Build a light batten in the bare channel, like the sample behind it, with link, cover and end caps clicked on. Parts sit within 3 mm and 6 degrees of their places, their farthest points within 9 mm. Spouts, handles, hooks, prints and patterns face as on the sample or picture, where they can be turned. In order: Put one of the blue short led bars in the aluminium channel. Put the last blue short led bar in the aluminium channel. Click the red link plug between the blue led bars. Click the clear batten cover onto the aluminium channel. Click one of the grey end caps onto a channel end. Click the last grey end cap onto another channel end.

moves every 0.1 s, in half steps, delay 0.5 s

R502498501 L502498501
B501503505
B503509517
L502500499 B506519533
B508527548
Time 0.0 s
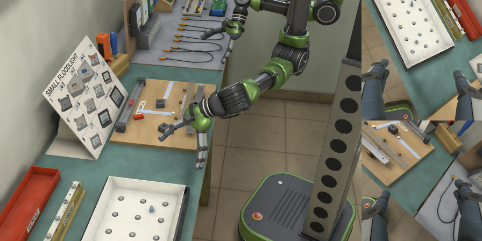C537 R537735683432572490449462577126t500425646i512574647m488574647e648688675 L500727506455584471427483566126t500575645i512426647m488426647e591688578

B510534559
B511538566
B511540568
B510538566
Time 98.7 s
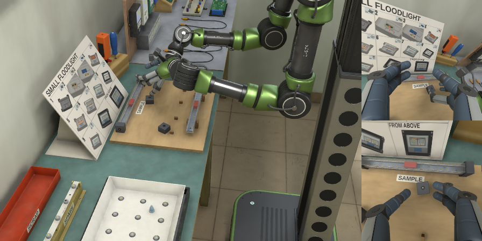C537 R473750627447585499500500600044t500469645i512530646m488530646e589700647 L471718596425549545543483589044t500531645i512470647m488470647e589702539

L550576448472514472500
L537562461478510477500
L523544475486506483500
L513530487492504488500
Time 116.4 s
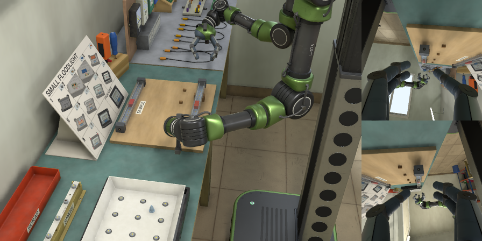C537 R526737669496555416600497493046t500468645i512531647m488531647e605702652 L505737549523556580403503525046t500532645i512469647m488469646e587702538

hold
hold
hold
hold
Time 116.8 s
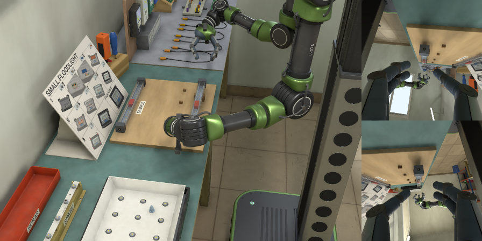C537 R526737669496555416600497493046t500468645i512531647m488531647e605702652 L505737549523556580403503525046t500532645i512469647m488469646e587702538

hold
hold
hold
hold
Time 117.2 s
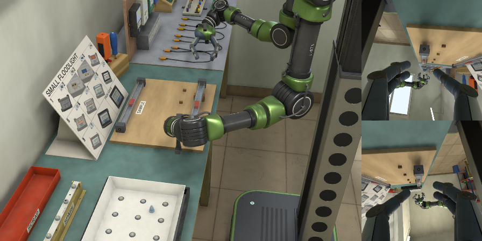C537 R526737669496555416600497493046t500468645i512531647m488531647e605702652 L505737549523556580403503525046t500532645i512469647m488469646e587702538

done
